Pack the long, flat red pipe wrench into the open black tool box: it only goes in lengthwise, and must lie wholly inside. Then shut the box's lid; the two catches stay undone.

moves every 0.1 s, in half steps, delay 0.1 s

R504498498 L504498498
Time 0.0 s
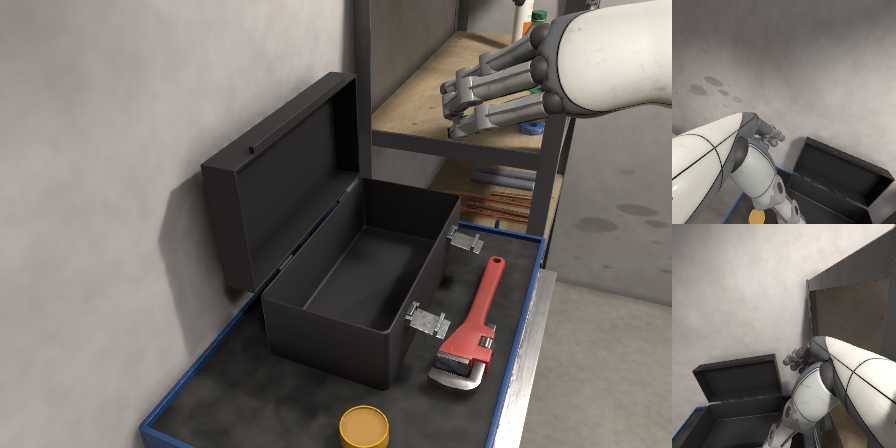C533 R583553481443568454428485568104t509490633i525612635m507613635r489613631e682571538 L537545359482561577598507518104t509510633i525388635m506387635r489387631e579575262

L505508507496502502500t501496501i500504501m500504500r500504500
L505526517492506501500t501493501i500507501m500507500r500507500
L507546532487510499500i500505500m500505500r500505500
L511564545480514500500t501497500i500503500m500505500r500505500
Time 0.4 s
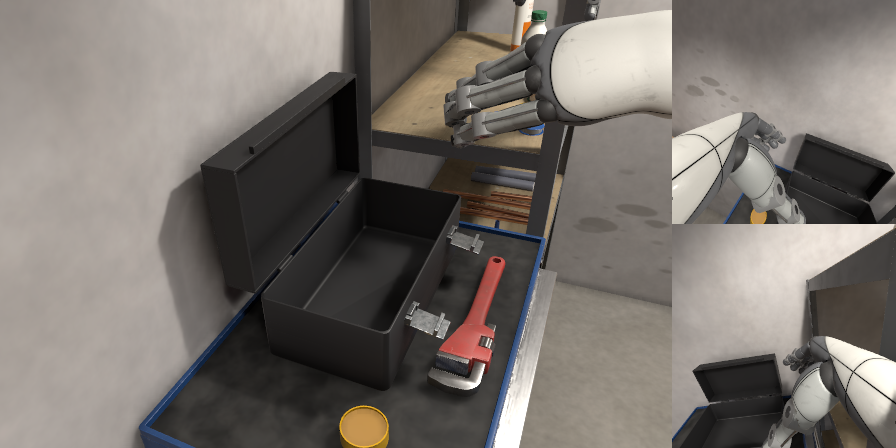C533 R583553481443568454428485568104t509490633i525612635m507613635r489613631e682571538 L537549362483565575599508515095t510504634i525394636m506393635r489392631e579575262

L514576553477518501500t500497500i500503500m500505500r500505500
L515582555475518502500i500504500e472512525
R503498501 L513582555475518502500t500497500i500501500m500501500e464514537
L514580557477518501500t500488501i500506501m500503500e460518544
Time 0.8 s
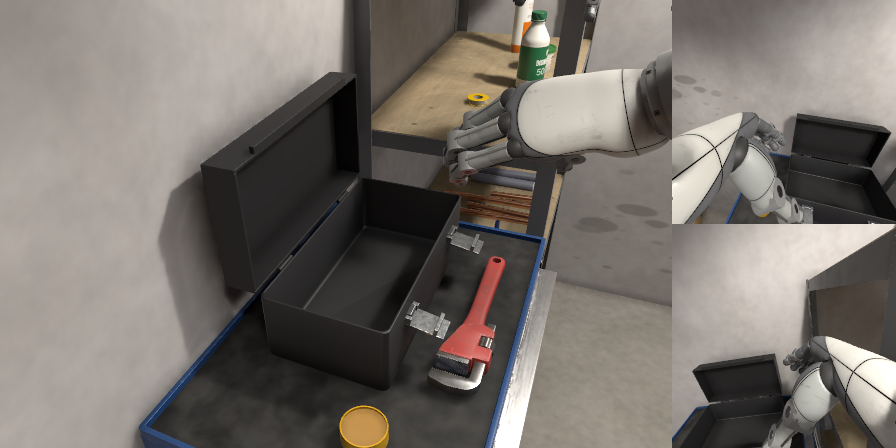C533 R583553481443568454428485568104t509490633i525612635m507613635r489613631e682571538 L540569374492578562599510499086t510500634i525398636m506398635r489397631e573577268

L514580557476518500500t500500499i500501500m500501500e456522550
L515584559476518500500t499497500i500502500m500502500
L515580559477518501500t499505499i500498499m500499500
L515580559478516501500
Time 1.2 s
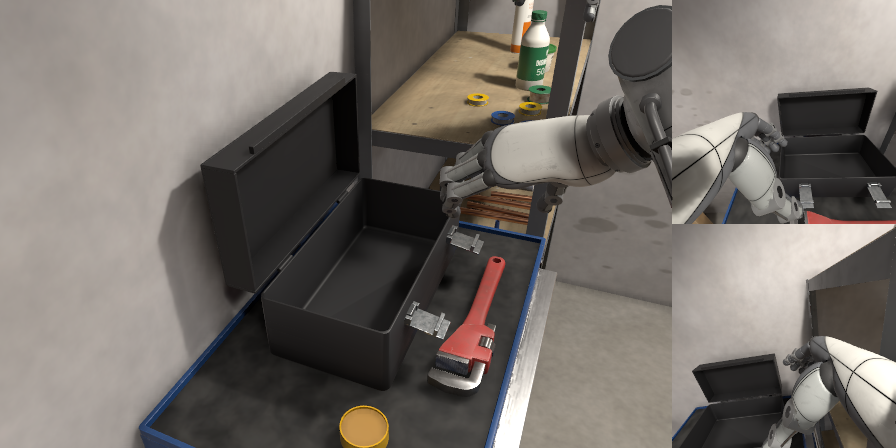C533 R583553481443568454428485568104t509490633i525612635m507613635r489613631e682571538 L542585385499587549599509486080t511496634i525400636m506400635r489398631e566580276

L517578560478516501500
L518578562479516502500i500499500
L516578563481514502500
L514578563481514502500e471542580
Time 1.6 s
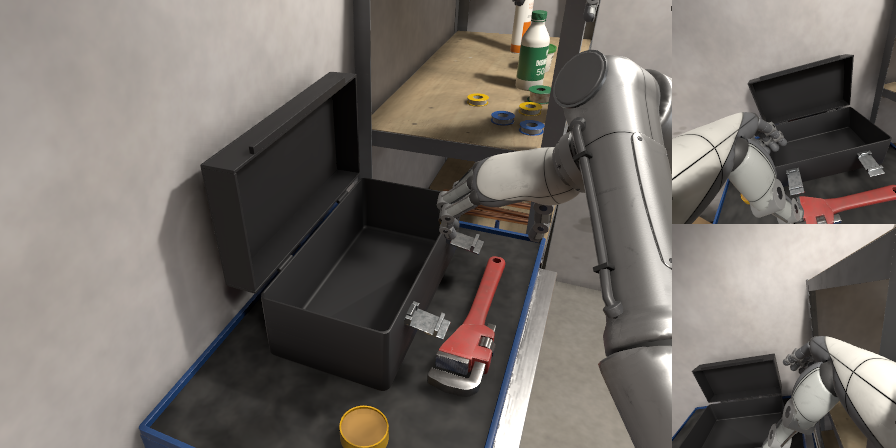C533 R583553481443568454428485568104t509490633i525612635m507613635r489613631e682571538 L546605399504594533596506472085t510499634i525398635m506399635r489398631e556588294

L515576565483514501500e477544582
L517576565483512501500e480540580
L517578558486512502500e489540570
L514582548486510502500e496544556
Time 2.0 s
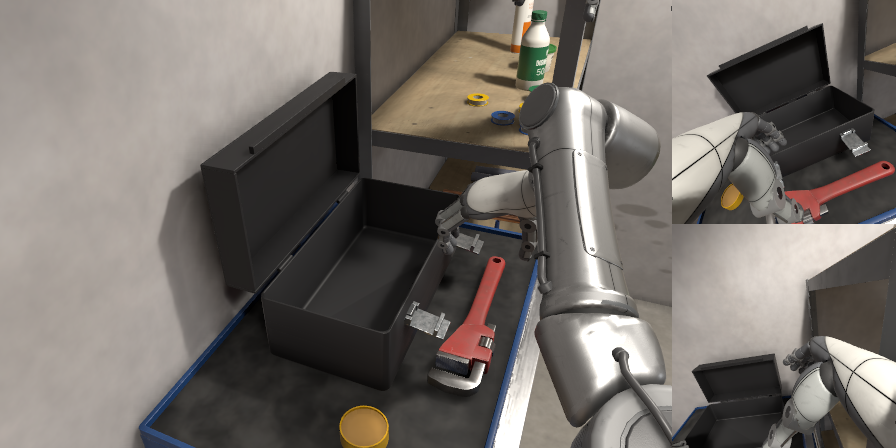C533 R583553482443568454428485568104t509490633i525612635m507613635r489613631e682571538 L549620412506598521593503463085t510499634i525398636m506399635r489398631e552595307

L510578533489508500500
L505568517494506501500
L502552506496504502500
R502498495 L502534499
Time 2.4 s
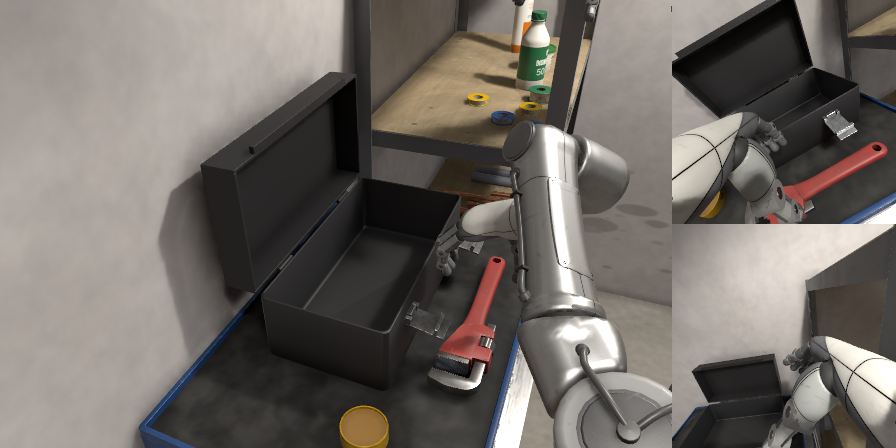C533 R583553482443568454428485568104t509490633i525612635m507613635r489613631e682571538 L550637418506599513590500457085t510499634i525398636m506399635r489398631e552603316

L501518497500500500500
L501506497
hold
hold
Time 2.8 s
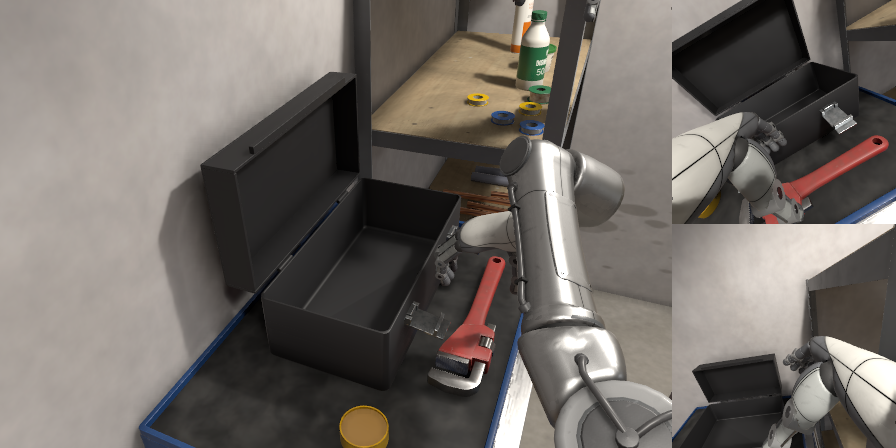C533 R583553482443568454428485568104t509490633i525612635m507613635r489613631e682571538 L550640418506599512590500457085t510499634i525398636m506399635r489398631e553605316

hold
hold
L502498495
L502496495
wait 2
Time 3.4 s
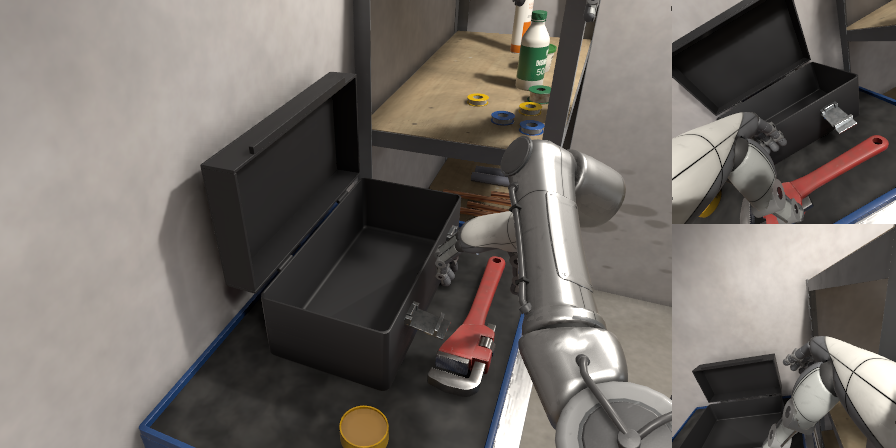C533 R583553481443568454428485568104t509490633i525612635m507613635r489613631e682571538 L550640418506599512590500457085t510499634i525398636m506399635r489398631e553605315

L501500497
L502510495494500502500
L500526491489500505500
L500546489483500507500
L499562487482498508500e506526513
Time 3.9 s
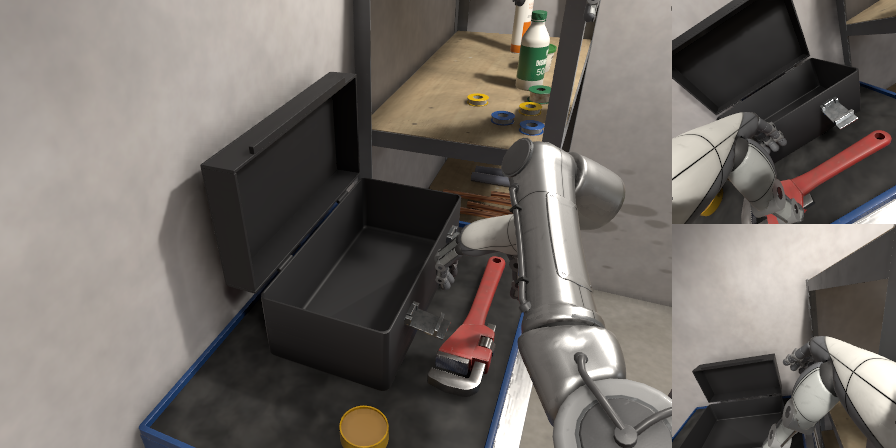C533 R583553481443568454428485568104t509490633i525612635m507613635r489613631e682571538 L550643417504600508590500457085t510499634i525398636m506399635r489398631e553605316

L500566489
L502560495497500503500
L501548497
L501538497
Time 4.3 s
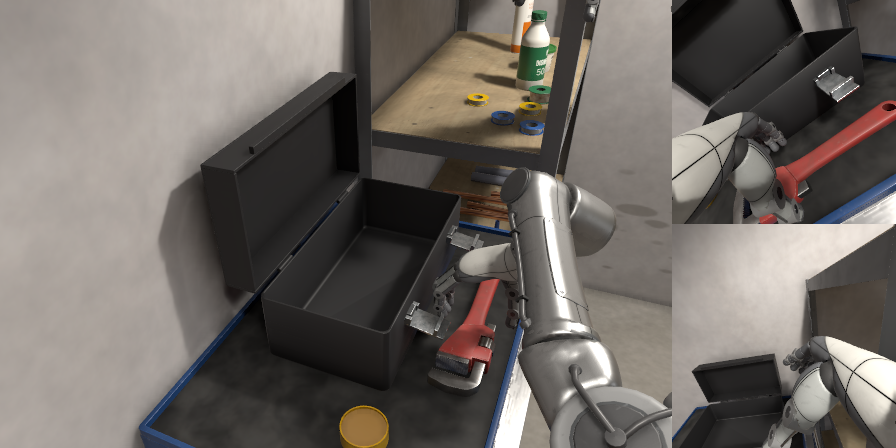C533 R583553482443568454428485568104t509490633i525612635m507613635r489613631e682571538 L550658415500600500590500457085t510499634i525398636m506399635r489398631e556612318

L501528497500500500500
L501522497
hold
L504502498
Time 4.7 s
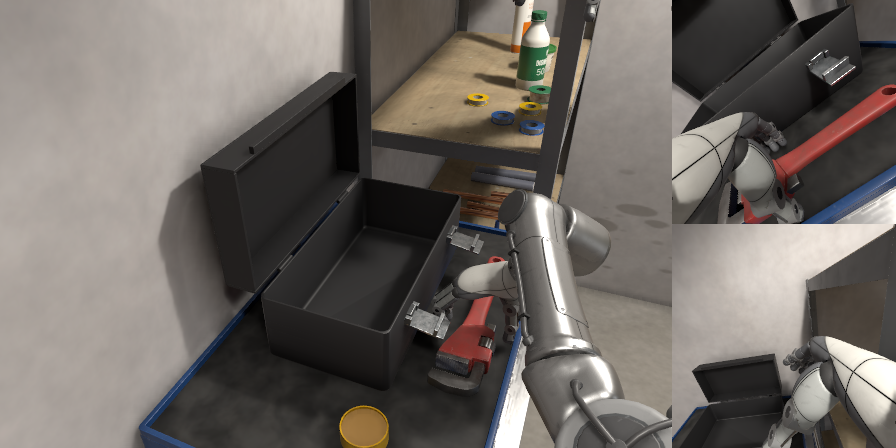C533 R583553482443568454428485568104t509490633i525612635m507613635r489613631e682571538 L549664415500600500591500457085t510499634i525398636m506399635r489398631e557614317

hold
hold
L501498497t500498500i500501500m500502500r500502500
Lt501495500i500505500m500505500r500505500
Lm500505500r500505500
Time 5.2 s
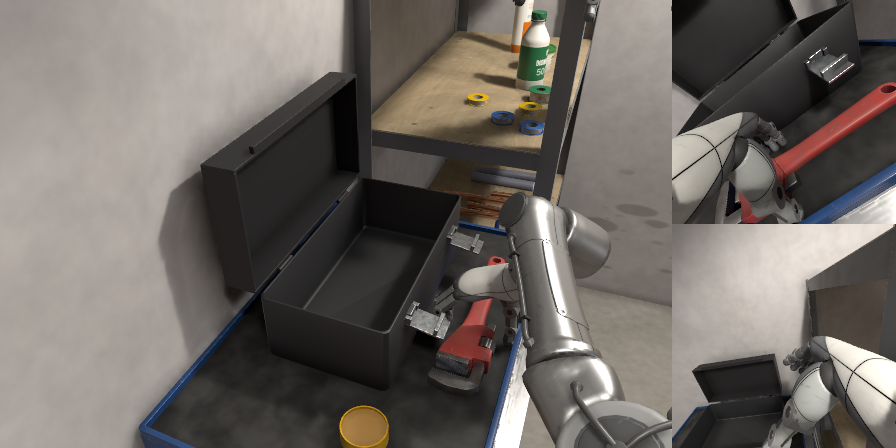C533 R583553482443568454428485568104t509490633i525612635m507613635r489613631e682571538 L550664415500600500590500457084t510499634i525399636m506399635r489398631e557614317

Lt501495500i500505500m500505500r500505500
Lt501495500i500505500m500501500r500505500
Lt501495500i500505500r500505500
Lt501495500i500505500m500499500r500499500
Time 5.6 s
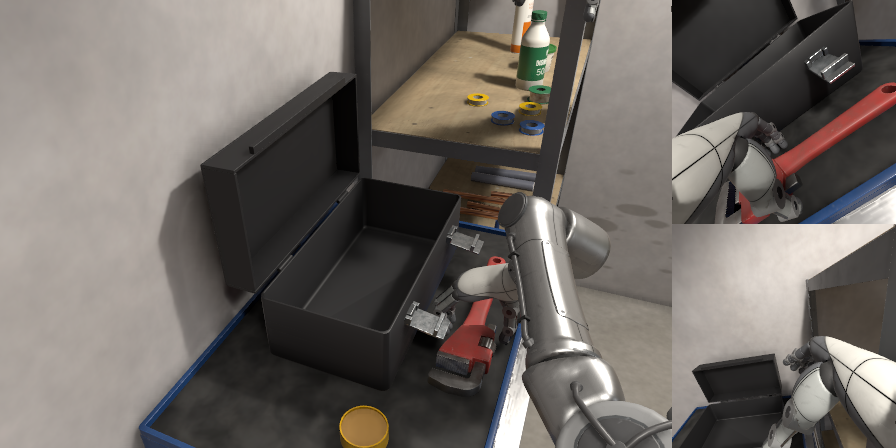C533 R583553482443568454428485568104t509490633i525612635m507613635r489613631e682571538 L549664415500600500590500457071t512492634i525406635m506403635r489405631e557614317

Lt500501500i500505500r500499500
Lt500501500i500505500
Li500505500
Li500505500
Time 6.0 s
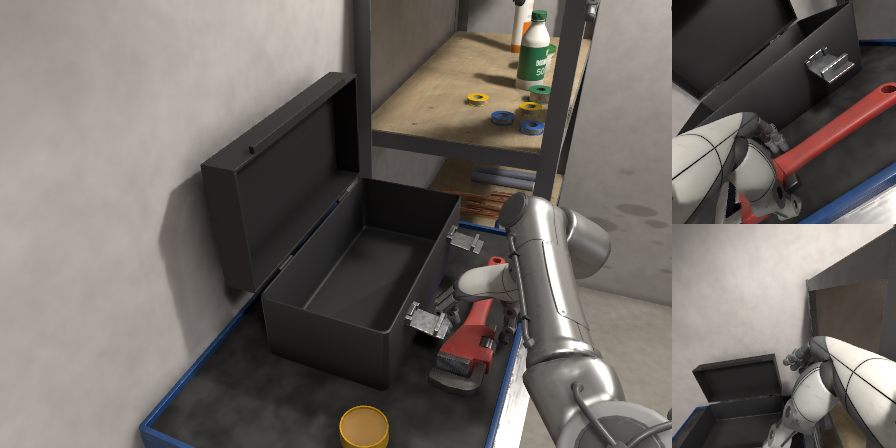C533 R583553481443568454428485568104t509490633i525612635m507613635r489613631e682571538 L550664415500600500590500457069t512492634i525413635m506403635r489403631e557614317

Li500505500
Li500505500
Li500505500
Li500505500
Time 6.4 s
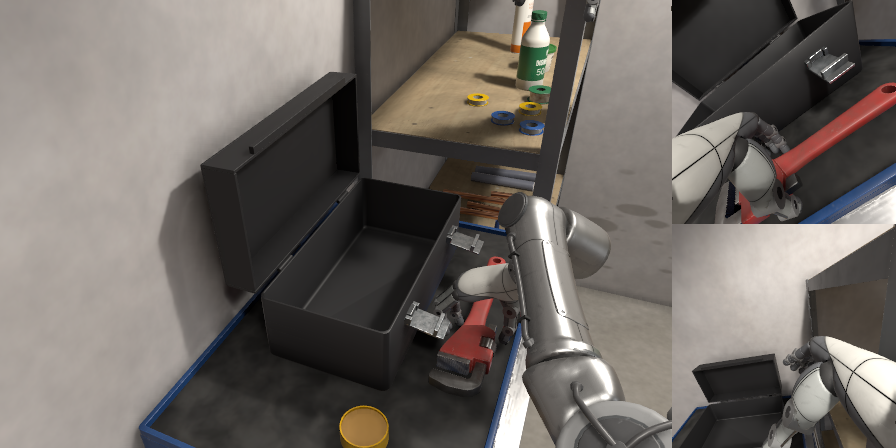C533 R583553482443568454428485568104t509490633i525612635m507613635r489613631e682571538 L550664415500600500590500457066t512493634i525419636m506403635r489404631e557614317

Lt500498500i500501500
Lt501486500i500506499m500504500r500502500
Lt502474497i499512497m500507499r500504500
L503496497t502466495i498517496m500509499r500505500
